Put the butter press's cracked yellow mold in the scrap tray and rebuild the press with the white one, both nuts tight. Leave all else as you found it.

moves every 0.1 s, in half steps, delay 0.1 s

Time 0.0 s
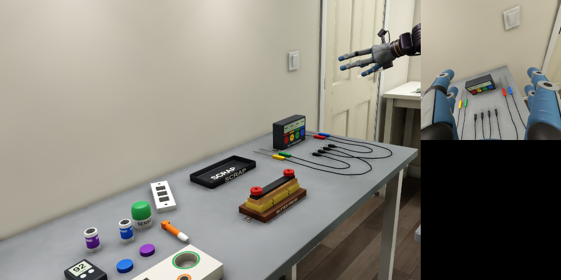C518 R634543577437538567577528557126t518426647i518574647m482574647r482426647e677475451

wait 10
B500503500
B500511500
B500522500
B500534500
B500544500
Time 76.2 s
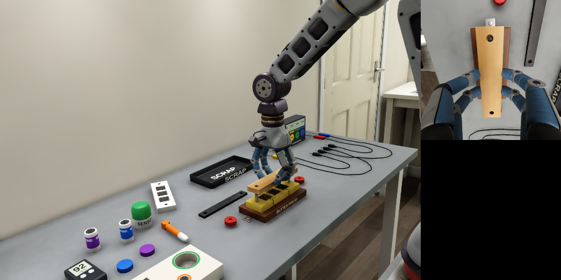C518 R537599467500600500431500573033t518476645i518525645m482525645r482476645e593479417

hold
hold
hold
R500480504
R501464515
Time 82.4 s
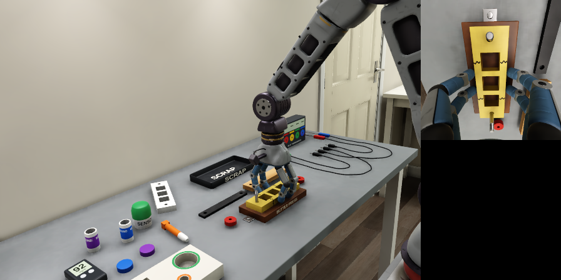C518 R537612467500600500431500573054t518465646i518535647m482535647r482465647e586482423

Rt500513497i500480495m500480495r500520495
Rt500526492i500462486m500462486r500537486
R500490500t500532488i500455480m500456480r500544480
R500472500t501528490i500461484m500461484r500540484
R500456500t501524492i500466487m500466487r500535487
R500444500t500521494i500469490m500469490r500531490
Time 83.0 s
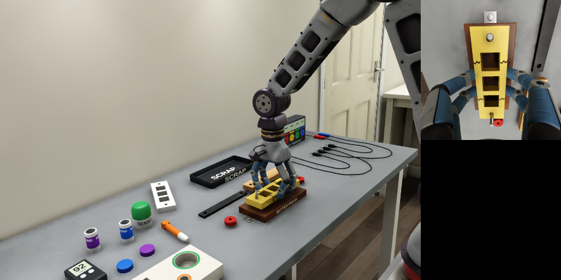C518 R537609467500600500431500573048t518469646i518532646m482532646r482468646e587482422

R500444500t500519495i500471491m500472491r500528491
R500450500t500518495i500473492m500473492r500527492
R500466500t500517496i500474493m500475493r500526493
Ri500475493r500525493
Rm500476493
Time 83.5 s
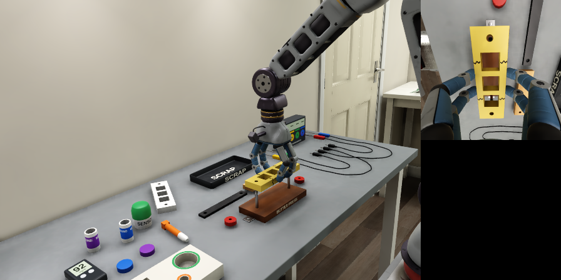C518 R537597467500600500431500573048t518468646i518532646m482532646r482468646e594479416

R500500500t500517495i500476493
Rr500524493
R495498509
R486500525
R476500546
R464500570
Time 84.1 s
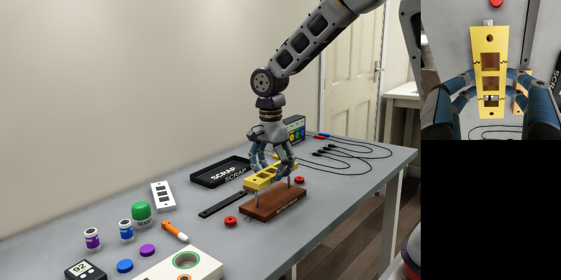C518 R536597470500600500431500573048t518468646i518532646m482532646r482468646e592480418

R454500585
R449502592
R448500594
R450500594
R450500594
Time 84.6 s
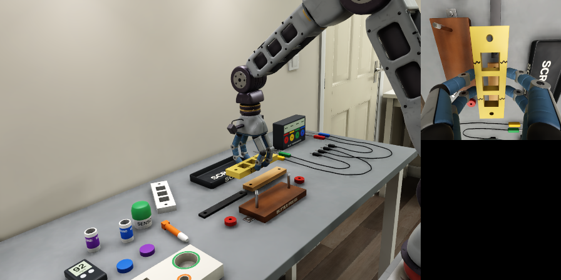C518 R524597491500600500431501573048t518468646i518532646m482532646r482468646e580487433

R448500594
R448502594502498501500
R450502594
R454518585
R462542569
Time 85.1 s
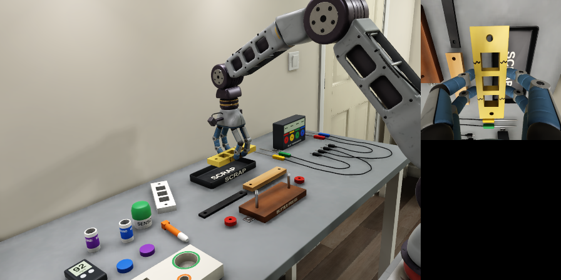C518 R510597516500600500431500572048t518468646i518532646m482532646r482468646e568501450

R476554546
R489548524
R498532506
hold
hold
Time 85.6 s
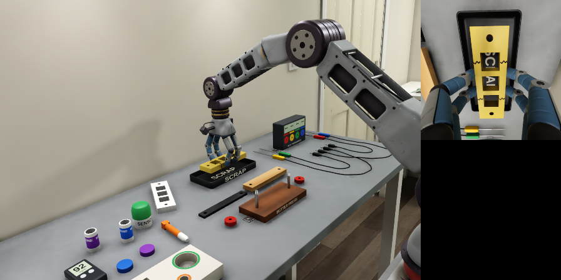C518 R505608527500600500431500572048t518468646i518532646m482532646r482468646e562513459

hold
R500500500
R500502500
R500512500
R501524498
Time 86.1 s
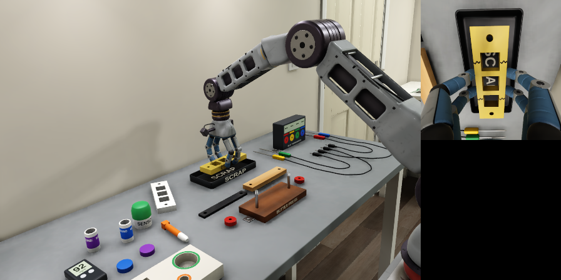C518 R505609527500600501431500572048t518468646i518532646m482532646r482468646e562513459

R501532498
R500532500
R500526500
R502518501t500513497i500481496m500482496r500519496
R500508500t500504499i500493499m500494499r500507499
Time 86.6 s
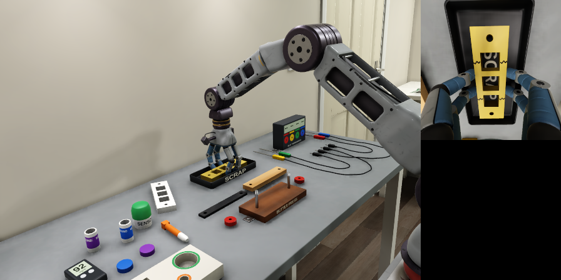C518 R505616527500600500431500572048t518468646i518532646m482532646r482468646e561515461

Rt500499500i500501500m500501500r500499500
hold
Rt500499500r500499500
Ri500501500m500501500
Rt500497500i500503500m500503500r500497500
Ri500504500
Rm500503500r500496500
Ri500504500m500503500
Rm500504500r500496500
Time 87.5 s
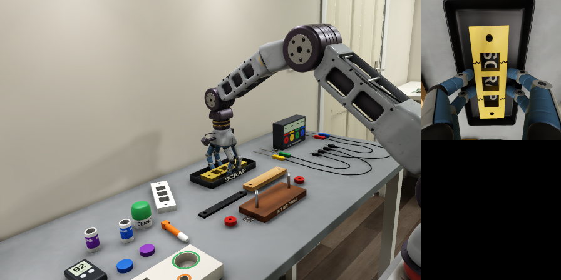C518 R505616527500600501430499572056t518463646i518535646m482535646r482465646e561515461

Ri500504500r500495500
hold
Ri500504500m500504500
Rr500494500
R500502500i500505500
R500486500m500505500
R498466499i500506500m500506500r500492500
R488440491498494499500t500496500i500507500m500506500r500492500
R476428480498484499500t500495500i500503500m500503500r500497500
R451444461500468500500
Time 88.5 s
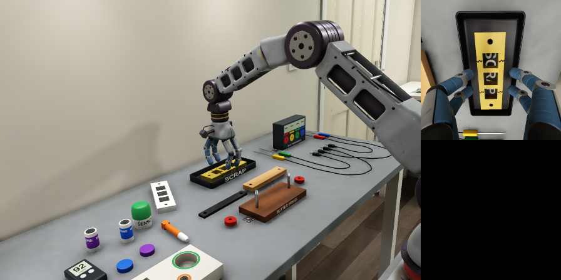C518 R503607525500600500428500570065t518461646i518542646m482541646r482457646e561514459

R427476446500454500500r500501500
R413496436500446500500
R414498434500442500500
R416500435500442500500
R415500437499442502500
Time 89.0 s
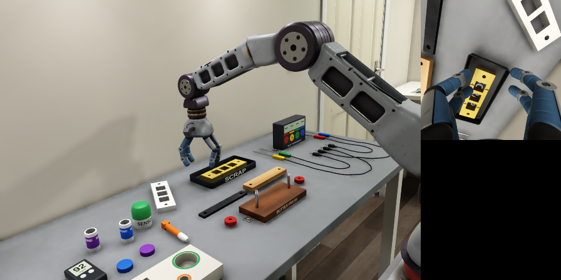C518 R484602510500600500405500531069t518458646i518543646m482542646r482457646e553514452

R415500437497442501500
R415502437498444499500
R417502438500450500500
R424500442500458500500
R442500456499472502500
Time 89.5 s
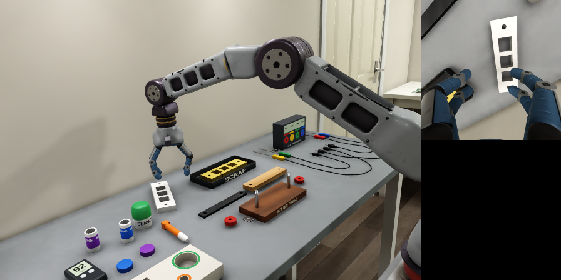C518 R462602493500600500402500482069t518458646i518543646m482542646r482457646e541521445

R462502470499486502500
R482500486
R493500495
hold
hold
R502514501t500502500i500498500m500498500r500502500
